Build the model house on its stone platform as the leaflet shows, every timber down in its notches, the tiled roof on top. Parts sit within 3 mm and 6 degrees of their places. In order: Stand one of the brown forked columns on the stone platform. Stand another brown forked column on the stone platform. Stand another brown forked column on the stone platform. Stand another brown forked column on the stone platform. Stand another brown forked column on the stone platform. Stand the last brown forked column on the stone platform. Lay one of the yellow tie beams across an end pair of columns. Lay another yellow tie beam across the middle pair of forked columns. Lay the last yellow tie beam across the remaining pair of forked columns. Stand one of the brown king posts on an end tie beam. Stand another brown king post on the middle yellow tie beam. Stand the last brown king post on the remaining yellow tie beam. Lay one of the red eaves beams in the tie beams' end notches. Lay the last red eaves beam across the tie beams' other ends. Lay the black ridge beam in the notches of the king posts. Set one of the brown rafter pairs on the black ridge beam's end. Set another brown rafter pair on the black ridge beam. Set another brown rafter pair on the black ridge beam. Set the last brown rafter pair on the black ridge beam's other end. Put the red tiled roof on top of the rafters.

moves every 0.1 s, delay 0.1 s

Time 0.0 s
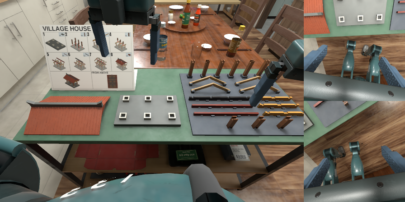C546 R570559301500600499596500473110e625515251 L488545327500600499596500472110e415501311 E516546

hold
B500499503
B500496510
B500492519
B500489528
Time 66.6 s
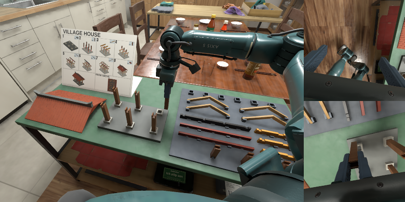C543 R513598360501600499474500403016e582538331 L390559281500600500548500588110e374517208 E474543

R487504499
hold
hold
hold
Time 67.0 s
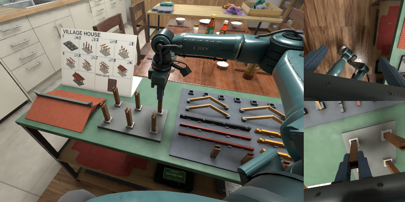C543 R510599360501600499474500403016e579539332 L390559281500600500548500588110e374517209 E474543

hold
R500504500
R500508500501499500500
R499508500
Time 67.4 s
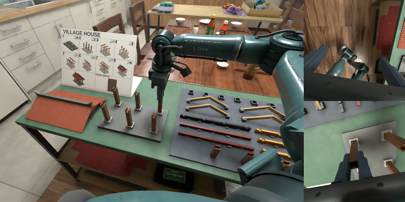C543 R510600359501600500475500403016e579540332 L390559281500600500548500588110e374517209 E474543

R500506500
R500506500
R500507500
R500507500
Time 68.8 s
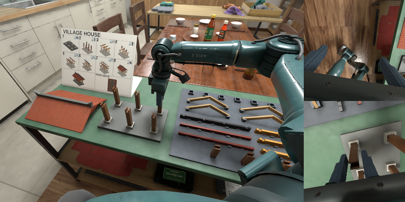C543 R510605359501600500475500403030e579541332 L390559281500600500548500588110e374517209 E474543

R500487500
R500480500e501488499
R500476500e502489499
R500479500e499491500
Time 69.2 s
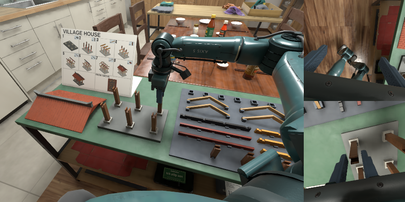C543 R509598359501600501475501403030e579537332 L390559281500600500548500588110e374516209 E474543

R500485499e499493500
R500492500
hold
hold
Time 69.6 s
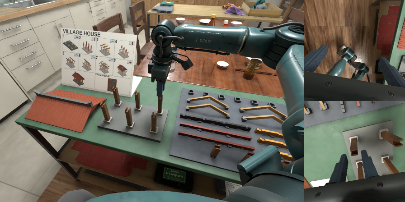C543 R510592359501600500475501403030e579535332 L390559281500600500548500588110e374516209 E474543

hold
B501502496
B505508483
R500500500 B509516466
B514522451
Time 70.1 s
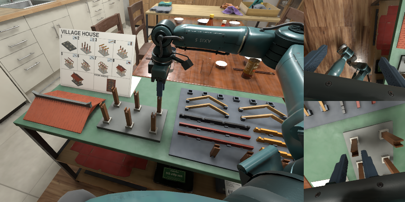C543 R509592360501600500475501403030e580535331 L390559281499600500548500588110e372516211 E474543

B517527441
B519529437
B518528438
B516525444
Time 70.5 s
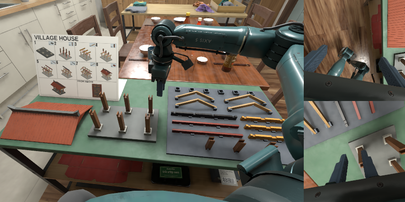C543 R510592359501600500475501403030e580535330 L390559281500600500548500588110e372516212 E474543

B513520454
B509513470
B504506487
hold
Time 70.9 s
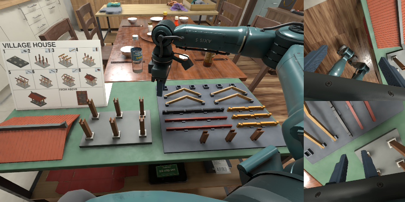C543 R510592359501600500475500403030e580535332 L390559281500600500548500588110e374516209 E474543

hold
hold
hold
hold
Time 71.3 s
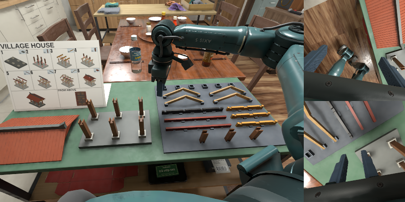C543 R510592359501600500475500403030e579535332 L390559281500600500548500588110e374516209 E474543

R509502501500499500496
R520505502
R533508502500497500500
R542510503500496500500
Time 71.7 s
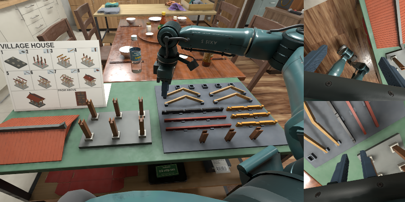C543 R518594360501600500478500403026e586537329 L390559281500600500548500588110e374516208 E474543

R547511504500495500500
R550511504500495500500
R551512505500495500500
R551512505500495500500
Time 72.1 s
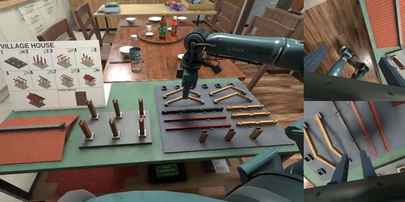C543 R540599362500600500485500401026e601539319 L390559281500600500548500588110e374516209 E474543

R551512504499495500500
R551512504499494499500
R550511505500494499500
R551511505500495500500
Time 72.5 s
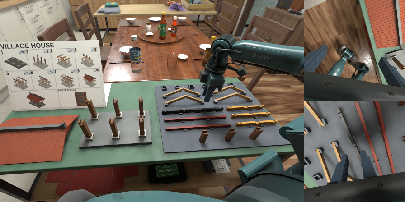C543 R563605364501600499494499400026e612541308 L390559281500600500548500588110e374516209 E474543

R551512504500495500500
R550512504500495500500
R550512505500495500500
R550512505500495500500
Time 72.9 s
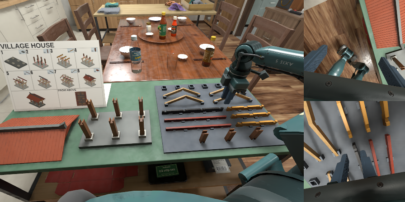C543 R586610366500600499502499400026e617541300 L390559281500600500548500588110e374516209 E474543

R548511504500495499500
R545510503501495499500
R536508503
R524506502500499500500
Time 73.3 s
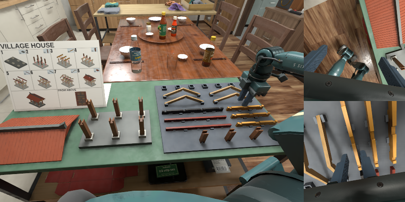C543 R605614368501600499508499400026e619541296 L390559281500600500548500588110e374516209 E474543

R512503501
hold
hold
hold
R500507500
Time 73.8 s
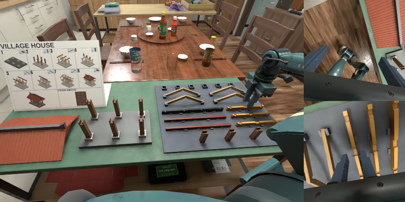C543 R608615368501600499509499400026e619541296 L390559281500600500548500588110e374516209 E474543

R500513499
R500516499
R500516500
R500513500
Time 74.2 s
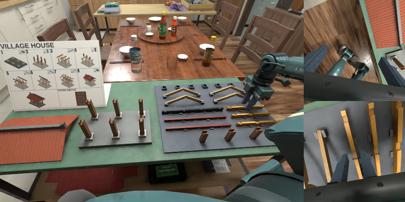C543 R608621368501600499509499400026e618542298 L390559281500600500548500588110e374516209 E474543

R500508500
R500504500
hold
hold
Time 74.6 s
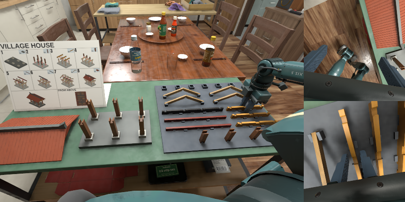C543 R609624367501600499509499400026e618542298 L390559281500600500548500588110e374516209 E474543

R500499500500500500475
hold
R500500500
hold
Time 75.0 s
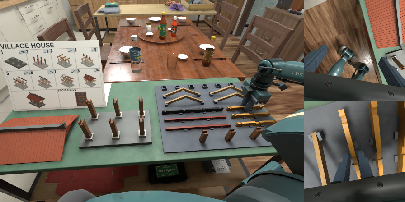C543 R609624367501600499509499400010e618542298 L390559281500600500548500588110e374516209 E474543

hold
hold
R500499500
R500491500
R500480500
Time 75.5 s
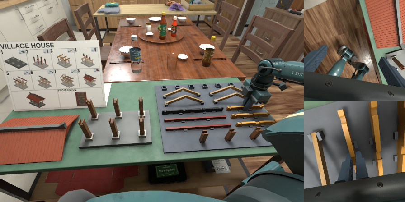C543 R609623367501600499509499400007e618542298 L390559281500600500548500588110e374516208 E474543

R500470500
R500464500
R500465500
R500469500
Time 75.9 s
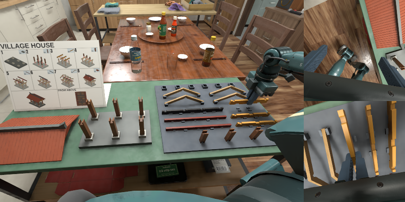C543 R608609368501600499508499400007e620540295 L390559281500600500548500588110e374516209 E474543

R500477499
R500484500
R500492500
hold
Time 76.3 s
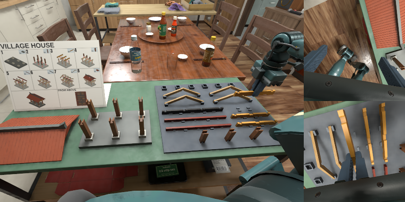C543 R608600368501600499508499400007e620540294 L390559281500600500548500588110e374516209 E474543

hold
R491499499500499500500
R480498497500497500500
R468497495500493500500
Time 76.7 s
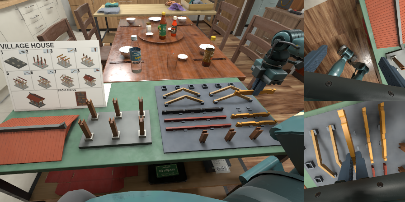C543 R605600367501600499510499400007e620540294 L390559281500600500548500588110e374516209 E474543

R459495493500489500500
R452494492500487500500
R450494492499486500500
R449494492499485500500
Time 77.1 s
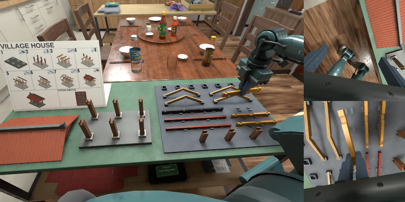C543 R587597364501600499526499404007e618540298 L390559281500600500548500588110e374516209 E474543

R449494491500485500500
R449494491500485501500
R449494492500485501500
R449495492500486500500
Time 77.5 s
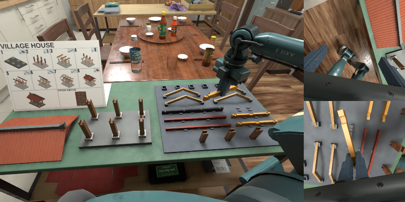C543 R564595360501600499548499412007e613541306 L390559281500600500548500588110e374516209 E474543

R449494492500486500500e479499527
R449494492499485500500e477498527
R449494492500485500500e473499527
R449494491500486501500
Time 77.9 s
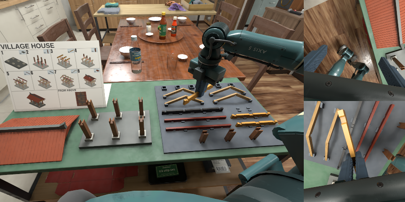C543 R541592356502600499567498425007e602541318 L390559281500600500548500588110e374517209 E474543

R449493492500486501500
R450494492500485500500
R449494492500485500500
R449496492500486500500
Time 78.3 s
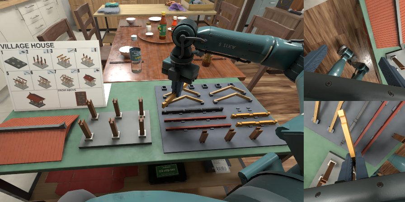C543 R518590352501600500582499443007e586541329 L390559281500600500548500588110e374516209 E474543

R449498492500485501500e457496519
R449499492500485501500
R449500492500486500500
R449500492500486500500
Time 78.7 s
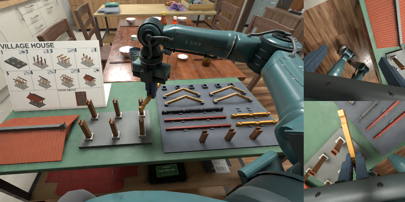C543 R495589349501600499593499462007e565540336 L390559281500600500548500588110e374516209 E474543

R449500492500485501500
R449500492500485501500
R448500491501485501500
R448500491501485501500
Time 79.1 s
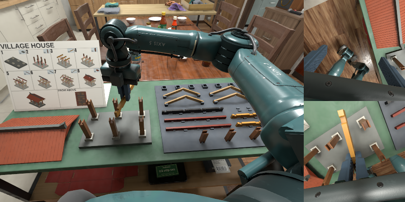C543 R472589345501600499599499485007e543540337 L390559281500600500548500588110e374516209 E474543

R449502492500486500500
R452506493500488500500
R457510493500490501500
R466510495500494501500
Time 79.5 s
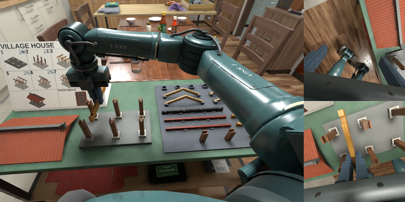C543 R450591341502600499600498505007e522540332 L390559281500600500548500588110e374516209 E474543

R476508497
R488504499
R497501500
hold
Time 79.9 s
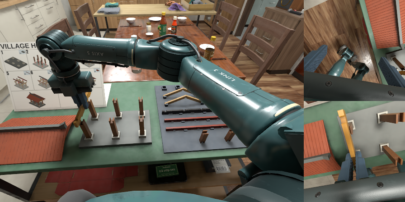C543 R441593340501600500600499508007e515541329 L390559281500600500548500588110e374516209 E474543

hold
R500504500
R500508499
R500508499
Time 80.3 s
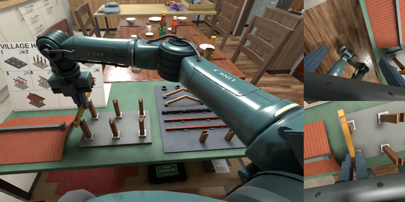C543 R441595340501600500600499508007e515542329 L390559281500600500548500588110e374516209 E474543

R500506500
R500507501
R500509500
R500509500
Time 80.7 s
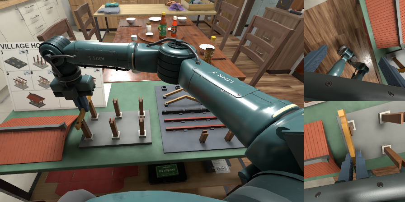C543 R441598340501600500600499508007e515544329 L390559281500600500548500588110e374517209 E474543

R500507500
R500504500
hold
hold
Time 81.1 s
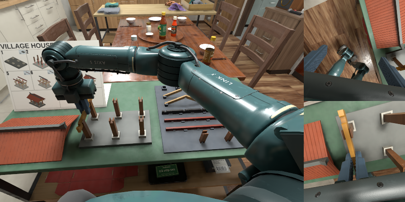C543 R441600340501600500600499508007e515544329 L390559281500600500548500588110e374516209 E474543

R500501500500500500514
hold
hold
hold
hold
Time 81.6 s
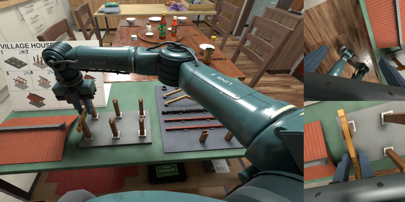C543 R441601340501600500600499508021e515545329 L390559281500600500548500588110e374516209 E474543

hold
R500490500
R501480500500500500505
R504475500
R509476500
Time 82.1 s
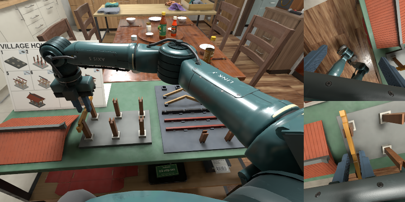C543 R441595340501600500600499508026e516541330 L390559281500600500548500588110e374516209 E474543

R520485501500503500500
R531495503500507500500
R542501505500511500500
R550503505500514500500
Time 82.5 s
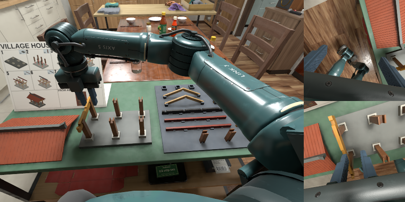C543 R452589341500600500600500501026e529540335 L390559281500600500548500588110e374516209 E474543

R554504505499515499500
R554504505499515499500
R554504505500516500500
R554505505500516500500
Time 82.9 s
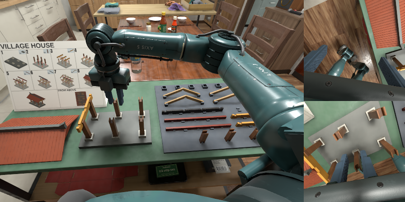C543 R476591343500600500598500478026e554541338 L390559281500600500548500588110e374517208 E474543

R554506505499515499500
R554506506499515499500
R554507506500516499500
R553508505500516499500
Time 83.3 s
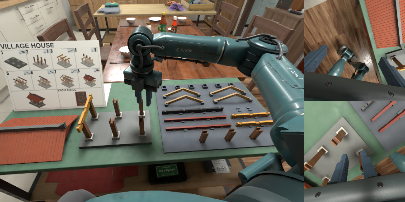C543 R500593345500600500589499455026e577543333 L390559281500600500548500588110e374516208 E474543

R552510505500515500500
R552510505500515500500
R553511505499515499500
R553511505500515500500
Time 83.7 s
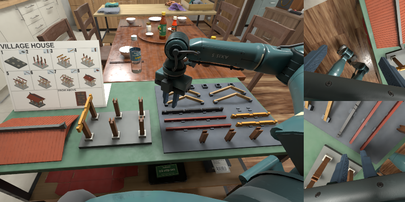C543 R524598348501600500576499435026e597544322 L390559281500600500548500588110e374516209 E474543

R552511505500515500500
R552510505500515500500
R552511505500515499500
R553511506500515499500
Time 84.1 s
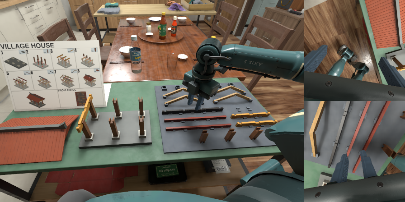C543 R547602350500600500559499419026e612543308 L390559281500600500548500588110e374516208 E474543

R553511506500515500500
R552511505500515500500
R552511505500515500500
R552511505500515500500
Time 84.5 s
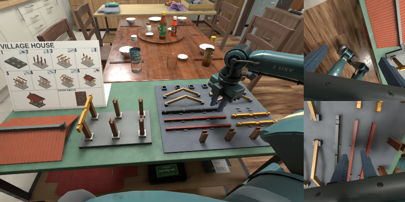C543 R571607353501600499539499408026e620540295 L390559281500600500548500588110e374517209 E474543

R553511505500515500500e510497480
R552511505500515499500e508499483
R550510505500513499500e506499487
R546509505500511500500
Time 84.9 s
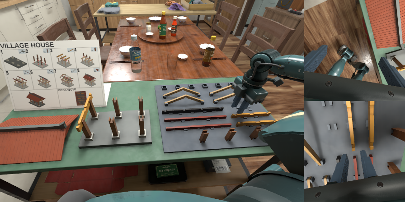C543 R594612355501600499517499401026e623538288 L390559281500600500548500588110e374516209 E474543

R537508504500507500500
R526506503
R513503501
R504501500
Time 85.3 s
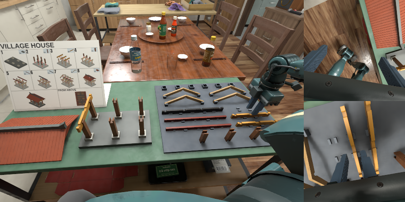C543 R609615356501600499508499400026e623538286 L390559281500600500548500588110e374516209 E474543

hold
hold
R499506500
R500512500
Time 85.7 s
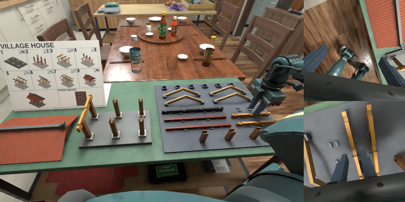C543 R609616356501600499509499400026e623538287 L390559281500600500548500588110e374516209 E474543

R500515500
R500515500
R500513500
R500508500
